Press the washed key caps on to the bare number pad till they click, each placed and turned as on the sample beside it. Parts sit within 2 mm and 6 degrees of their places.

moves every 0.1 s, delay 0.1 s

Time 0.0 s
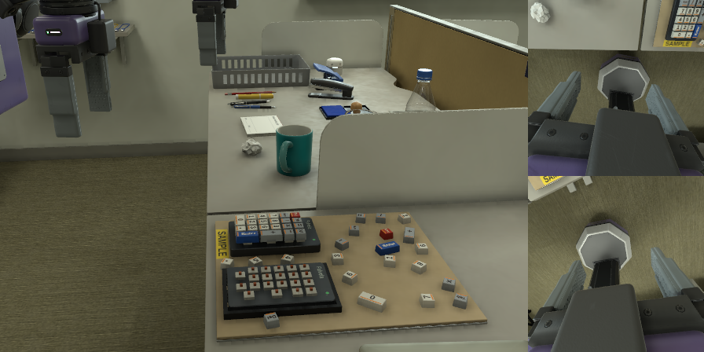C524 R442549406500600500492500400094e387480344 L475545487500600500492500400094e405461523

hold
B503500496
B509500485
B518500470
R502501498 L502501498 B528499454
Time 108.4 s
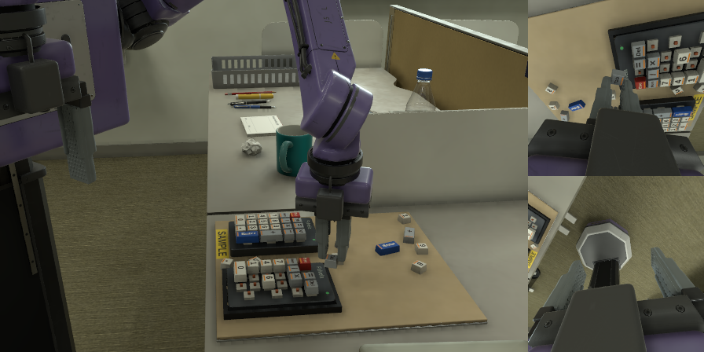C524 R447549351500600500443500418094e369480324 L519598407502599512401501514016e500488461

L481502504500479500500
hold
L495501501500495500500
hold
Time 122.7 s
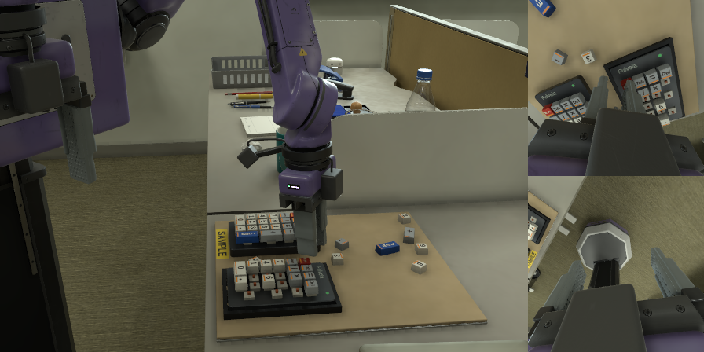C524 R447549351500600500443500418094e369480324 L521601417509600497470500405024e489476456

L535515520499461497500
L520513512500477498500
hold
hold
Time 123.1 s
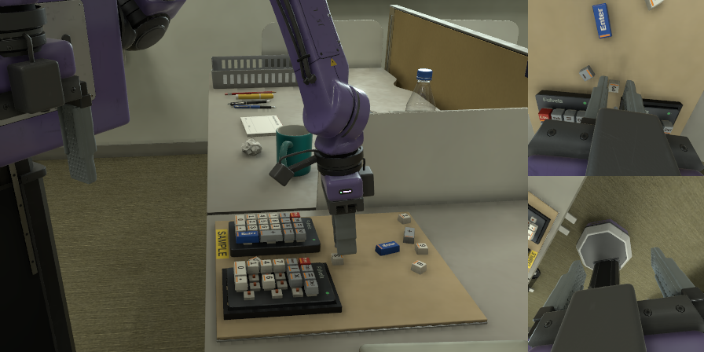C524 R447549351500600500443500418094e369480324 L530605422512599500505500400024e490480452

L500500500
hold
hold
hold
L499506500500499500500
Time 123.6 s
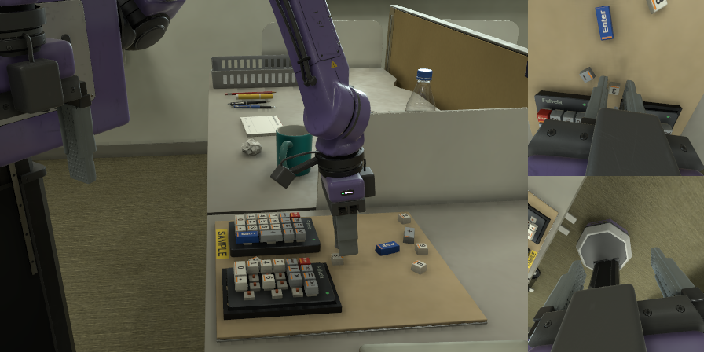C524 R447549351500600500443500418094e369480324 L530606422512599500505500400024e490480452

L497512499500497500500
L497514499
L498511500
L500505500500499500500
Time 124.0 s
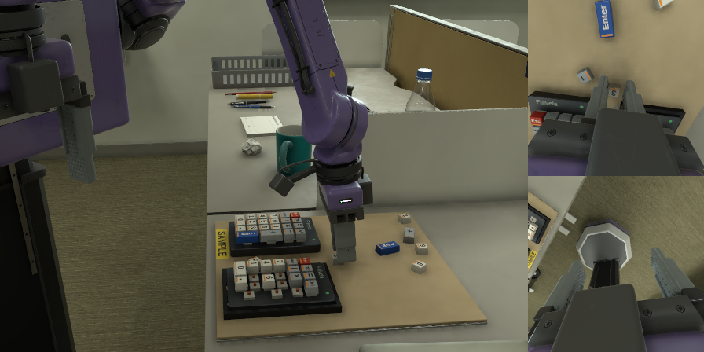C524 R447549351500600500443500418094e369480324 L529609422512599501507500400024e490482450

L500502501500500500497
L500500500500500500496
hold
L500500500500500500497
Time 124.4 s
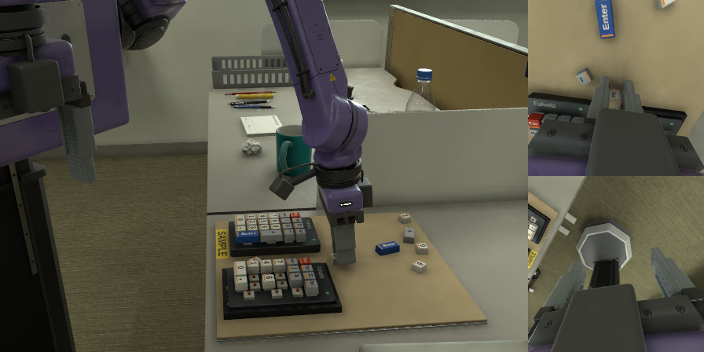C524 R447549351500600500443500418094e369480324 L529610422512599501508500400020e491483450

hold
L500500500500500500497
hold
hold
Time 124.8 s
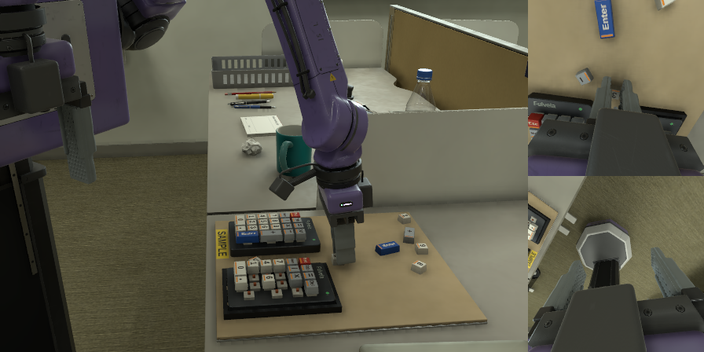C524 R447549351500600500443500418094e369480324 L529610422512599501508500400016e491483449

L499498500
L499489500
L499478500
L498471499500504500500
L496471498500509500500
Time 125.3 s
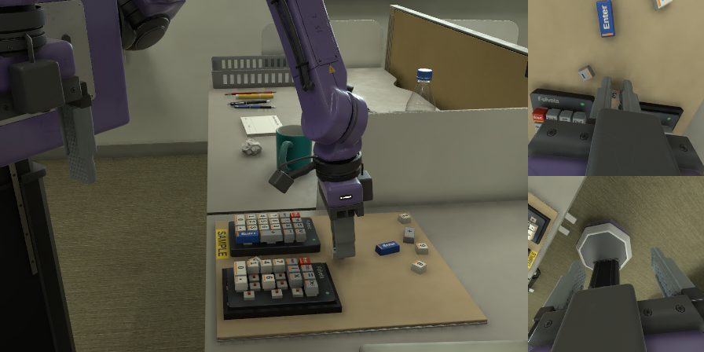C524 R447549351500600500443500418094e369480324 L529604422512599501507500400016e489479452

L493479496500518500500e496486518
L490487494500526500500e500491517
L487494491500534500500e505495517
L484497489500540500500e507498517
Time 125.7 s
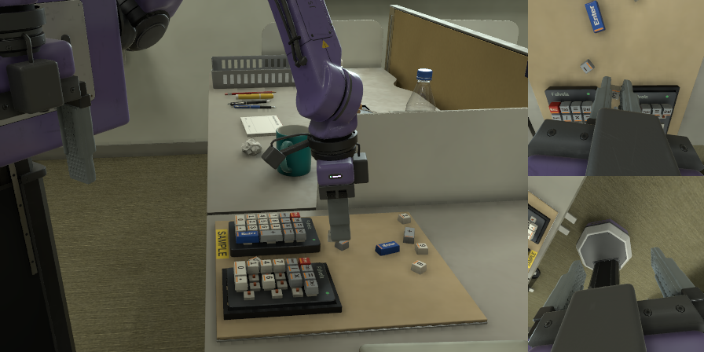C524 R447549351500600500443500418094e369480324 L526599420512599498481500402016e488475457

L481499487500546500500e510501519
L479500486500551500500e512504521
L477500485500555500500e516507524
L476500485500558500500
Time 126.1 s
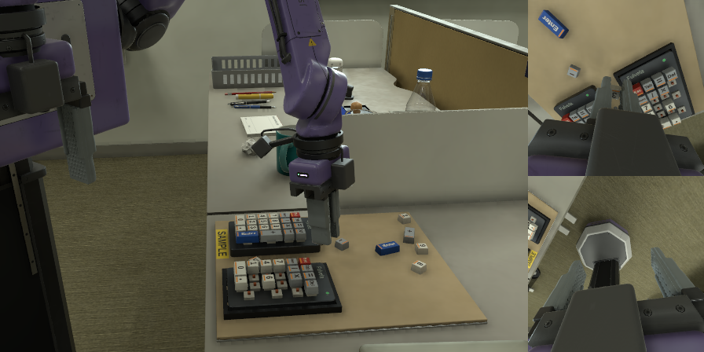C524 R447549351500600500443500418094e369480324 L519598416509599492431500427016e492475464

L475500484500561500500
L474500484500563500500
L474500483500564500500
L474500483500564500500e523527519
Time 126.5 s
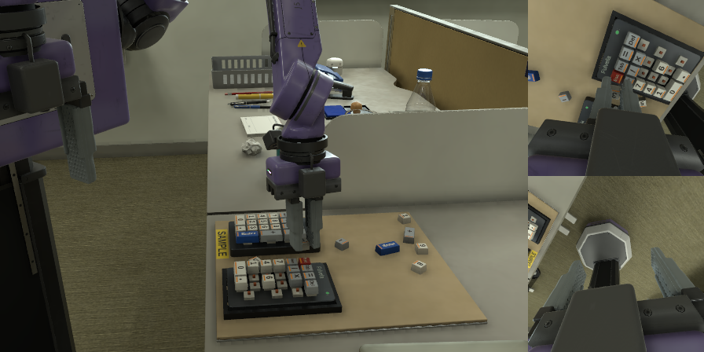C524 R447549351500600500443500418094e369480324 L511598410501599488400500491016e499481472

L474500483500563500500e521529514
L475500484500562500500
L476500484500560501500
L477500485500557501500
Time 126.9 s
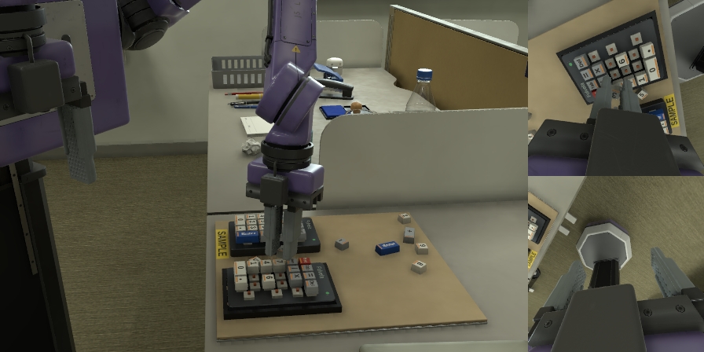C524 R447549352500600500443500418094e369480324 L502598405493599490419500559016e505490475

L478500486500552500500
L481500488500547500500e508518491
L483500489500541500500
L486501491500535500500
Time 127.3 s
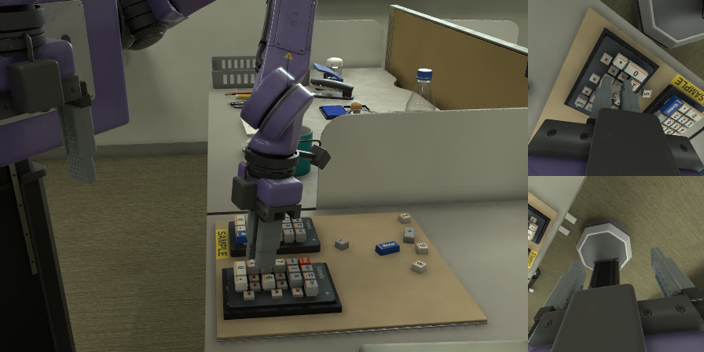C524 R447549351500600500443500418094e369480324 L495598401489599496464500593016e508496472

L489501493500526500500
L492502496500518500500
L495501497499510500500
L498501499
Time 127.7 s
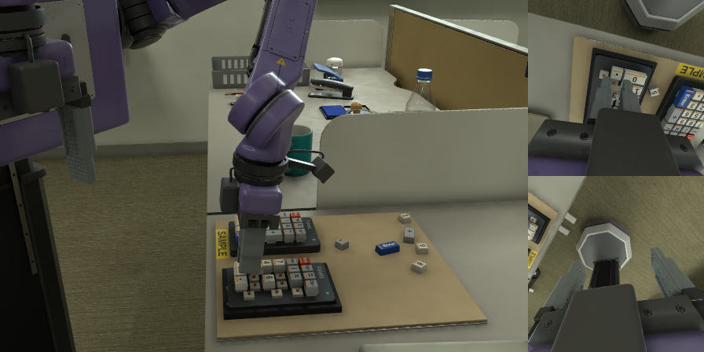C524 R447549351500600500443500418094e369480324 L492599399488599499489500599016e508498469

hold
hold
L500504501
L500507501501500500500
L500510501
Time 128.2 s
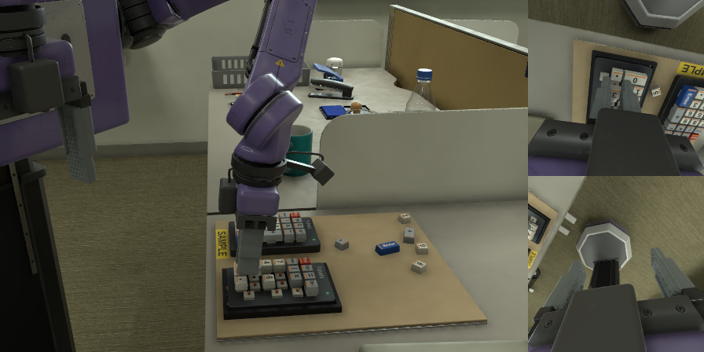C524 R447549351500600500443500418094e369480324 L492599399488599498490501600016e508499469

L501510500
L501508500
L500506500
hold
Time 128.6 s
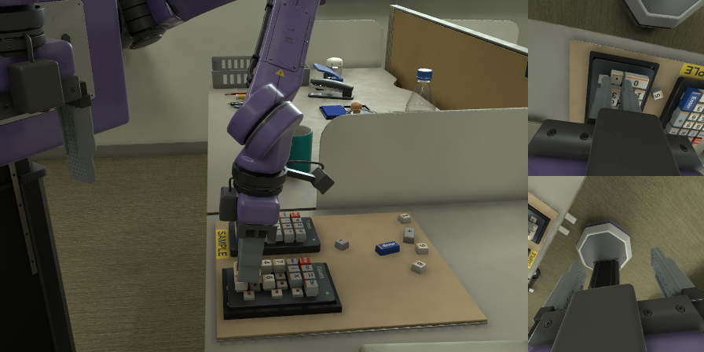C524 R447549351500600500443500418094e369480324 L492603399488599499490500600016e509500468

L500501500500500500506
L500500500
hold
hold
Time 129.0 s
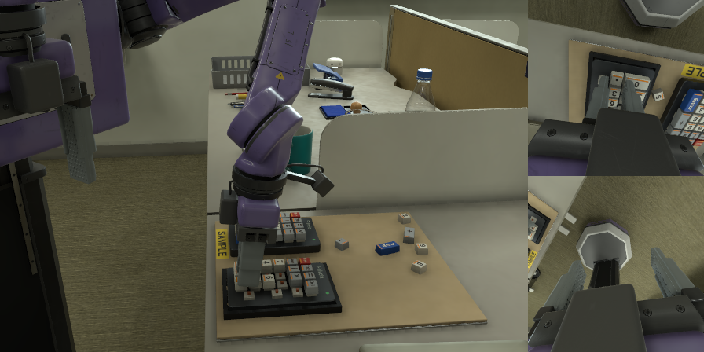C524 R447549351500600500443500418094e369480324 L492603399488599499490500600022e509500467

L500500500500501499500
L502499501500501494500
L505498501501500488500
L505498501501500488500
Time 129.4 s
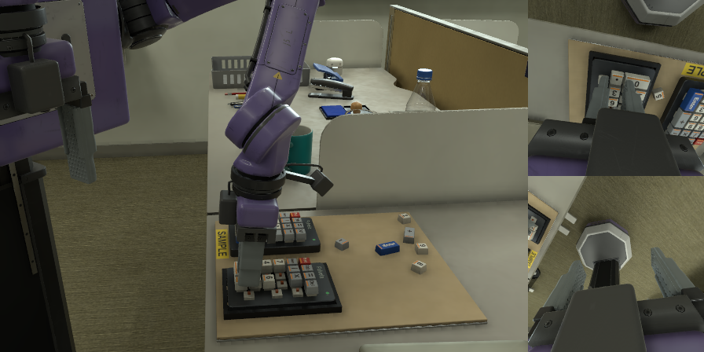C524 R447549351500600500443500418094e369480324 L493603399493600499491500600022e508498466

L503498500e495492494
hold
hold
hold
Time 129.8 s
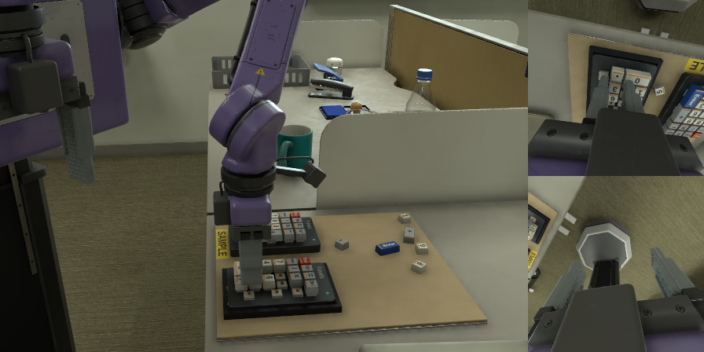C524 R447549351500600500443500418094e369480324 L494603399500600500491500600022e506496465

hold
hold
hold
L499500499
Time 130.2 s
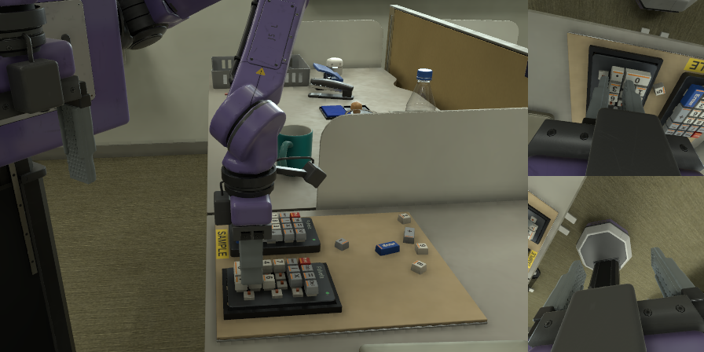C524 R447549351500600500443500418094e369480324 L494603399500600500491500600022e506496465

hold
hold
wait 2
L500500500500500500485
hold
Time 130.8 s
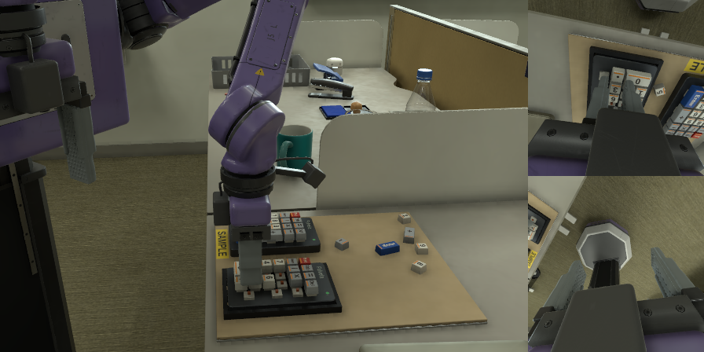C524 R447549351500600500443500418094e369480324 L493603399500600500491500600014e506496464

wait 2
L500501500
L500504500
L500506500
L500507500
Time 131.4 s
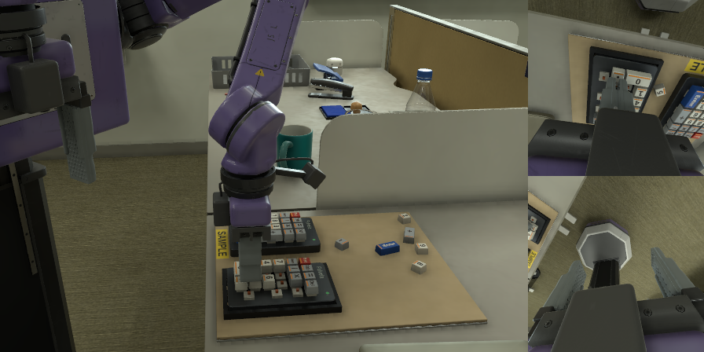C524 R447549351500600500443500418094e369480324 L493603399500600500491500600004e506497464

L500507500
L500509500
L500510501
hold
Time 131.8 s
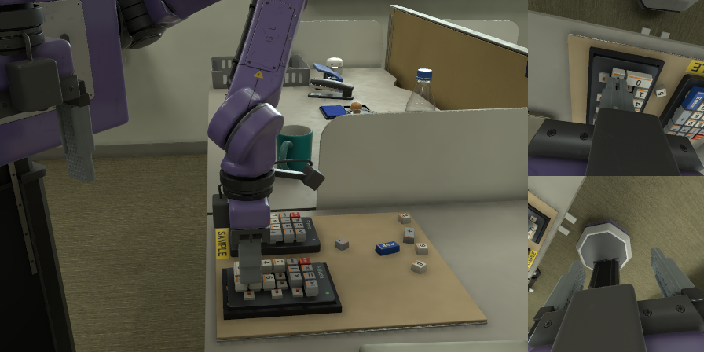C524 R447549352500600500443500418094e369480324 L493604399500600500491500600004e506497463

hold
hold
L500501501
L502493501501500501500
L511490506
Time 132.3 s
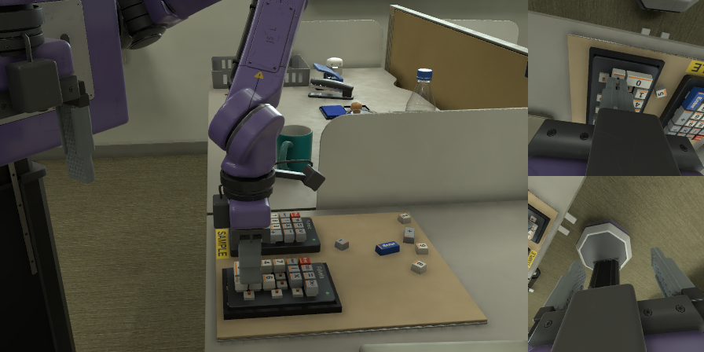C524 R447549351500600500443500418094e369480324 L493603399500600500491500600004e506497464

L523489511500501502520
L540493520e510508534
L554497526499502502500
L564500530500502502500
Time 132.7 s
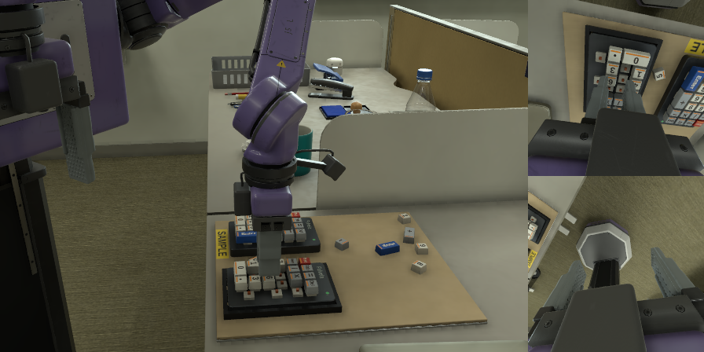C524 R447549351500600500443500418094e369480324 L504600404498600500492500600024e509498473

L568501532500503502500
L569504533500503502500
L568506533500503502500e507522526
L569508533500502502500e506523520
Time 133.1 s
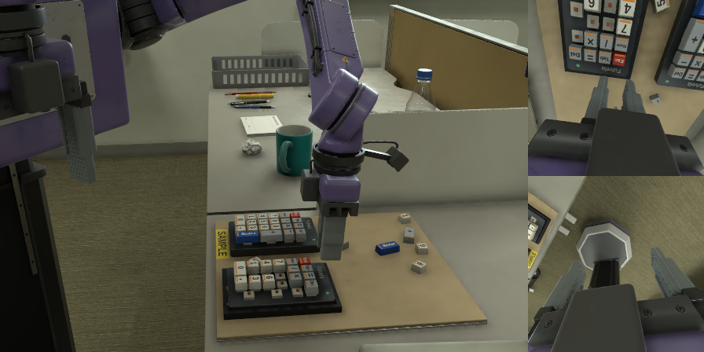C524 R447549351500600500443500418094e369480324 L527601414495600500495500600024e512504484

L569508533500502502500e505522513
L566509531500502501500e504522508
L561508529500502501500
L549506523
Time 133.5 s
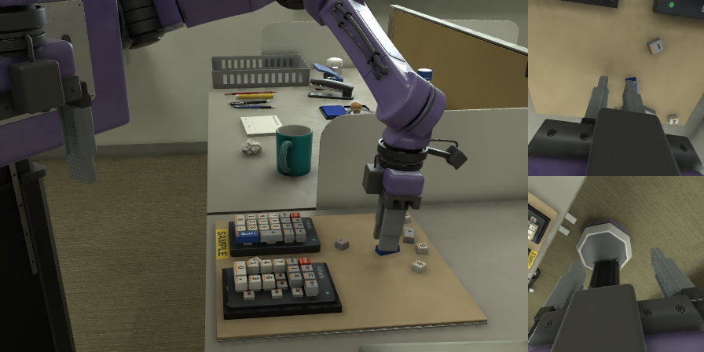C524 R447549351500600500443500418094e369480324 L550604424492600500498500600024e513512488

L538504518500501500500
L522502509500501500500
hold
hold
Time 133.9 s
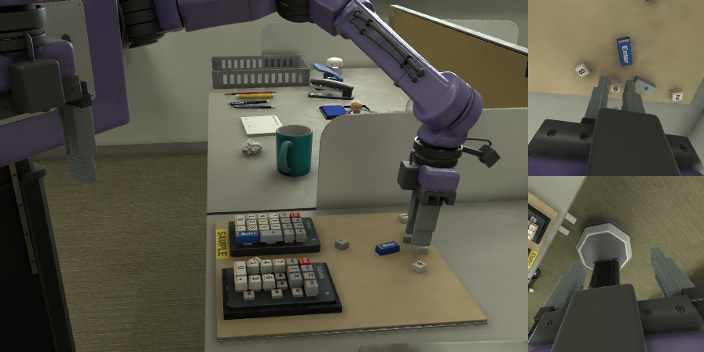C524 R447549352500600500443500418094e369480324 L560605429491600500499500600024e514515486

L500500500
hold
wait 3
L500502501
L501504502
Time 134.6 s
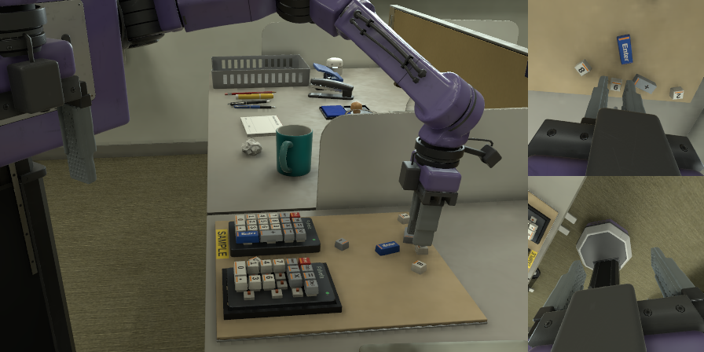C524 R447549351500600500443500418094e369480324 L560606429492600500499500600024e514515486

L501506502
L501507501
L500507500
L500507500
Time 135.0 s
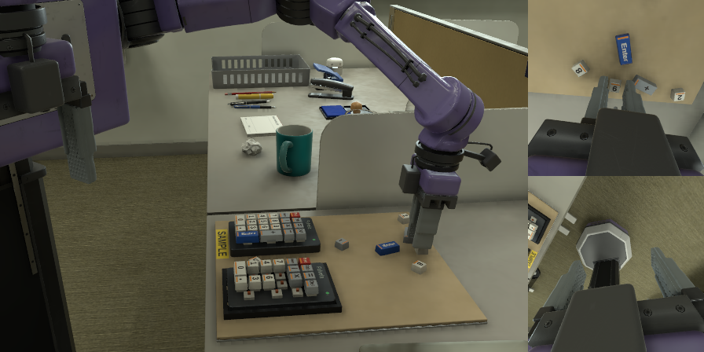C524 R447549351500600500443500418094e369480324 L560608429492600500499500600024e514516486

L500507501
L500507501
L500507500
L500505500
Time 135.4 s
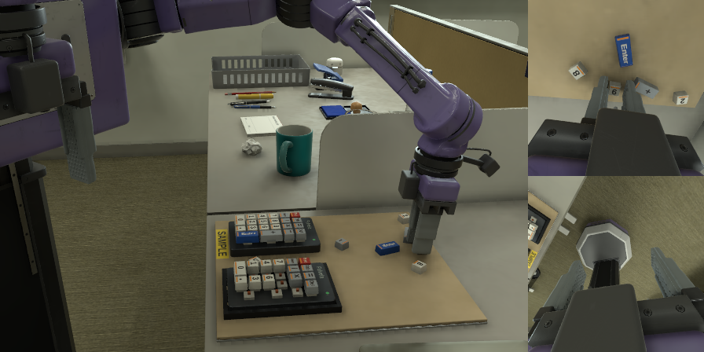C524 R447549351500600500443500418094e369480324 L560610430492600500499500600024e514517485

hold
L500501500
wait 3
L500501500
L500503499500500499500
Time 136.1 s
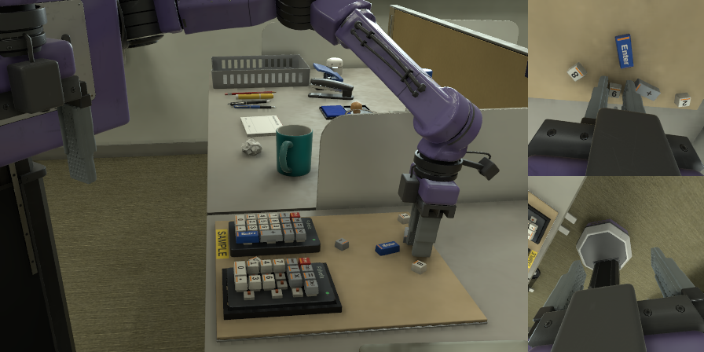C524 R447549351500600500443500418094e369480324 L560611430492600500499500600024e514518485

hold
L499502500500500500491
L499501500500500500500
hold
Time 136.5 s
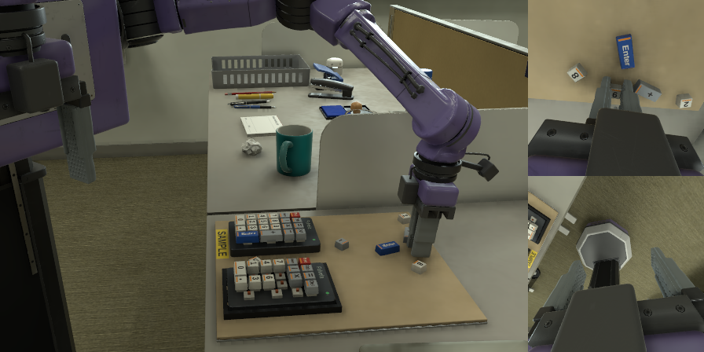C524 R447549351500600500443500418094e369480324 L560612429493600500499500600017e514518485

hold
L500499500
L500489501
L498478499
L489470494500499500500
L475470487
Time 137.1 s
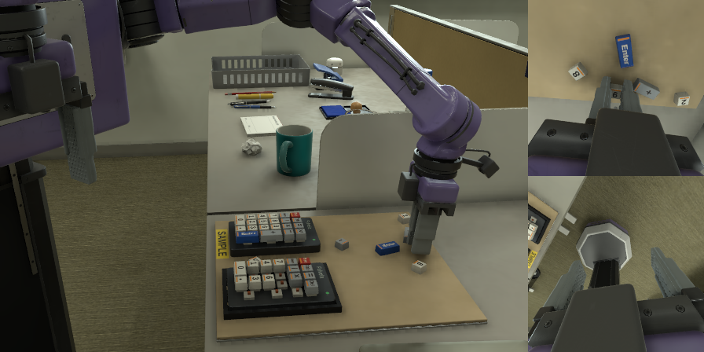C524 R447549351500600500443500418094e369480324 L560608429493600500499500600017e514515486

L457478478500498500500e496480507
L443486470500498500500e496481502
L433493464500497501500e496482495
L429497462500497501500e496481486
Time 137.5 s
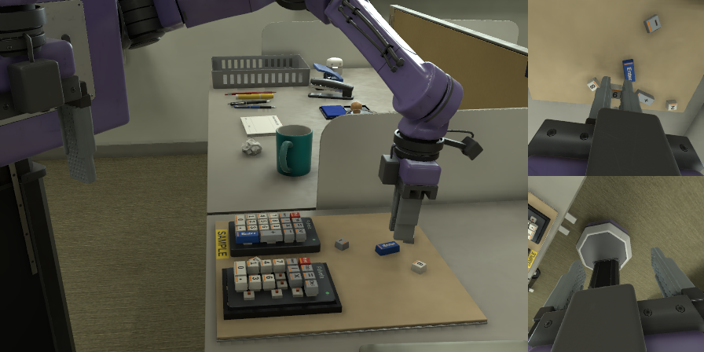C524 R447549352500600500443500418094e369480324 L546600422493600500497500600017e513508488

L427499462500497501500e496482479
L427500462500497500500e496484473
L430500463500497500500e495486470
L435501466
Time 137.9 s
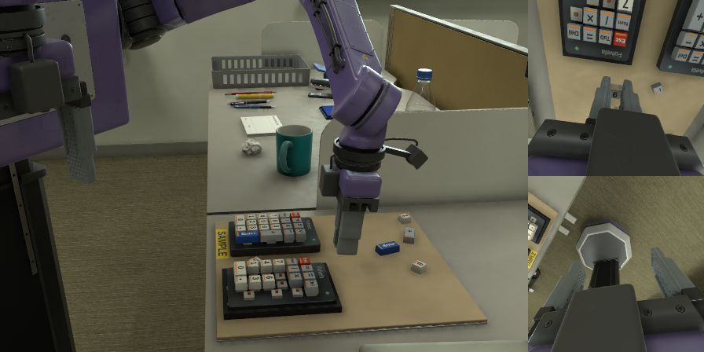C524 R447549351500600500443500418094e369480324 L522600410493600500493500600017e511502480

L447502472500498501500
L460502479
L477501488
hold
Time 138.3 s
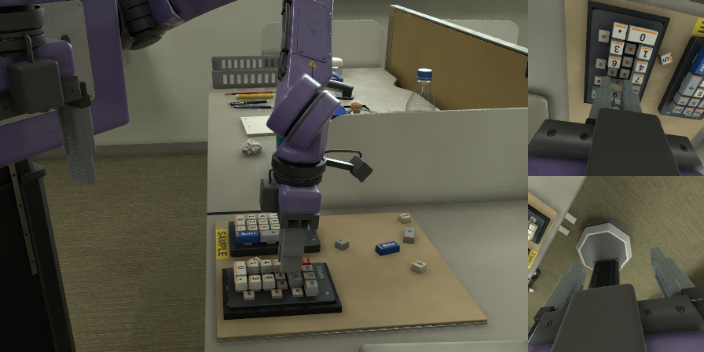C524 R447549351500600500443500418094e369480324 L504600401493600500491500600017e509499471

L497500499
hold
hold
L500505500500499500500
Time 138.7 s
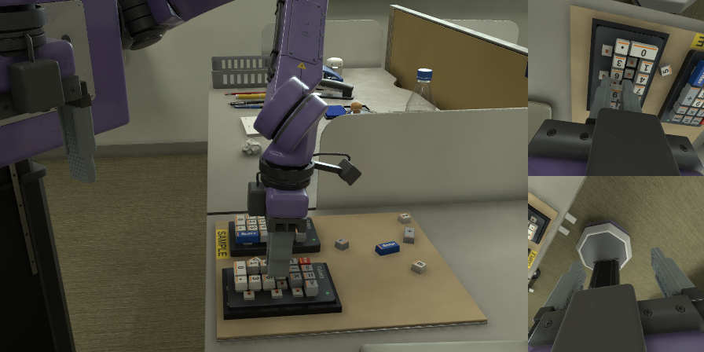C524 R447549351500600500443500418094e369480324 L503600400492600499491500600017e509499470

L501510500
L501512500
L501511500500499500500
L500508500
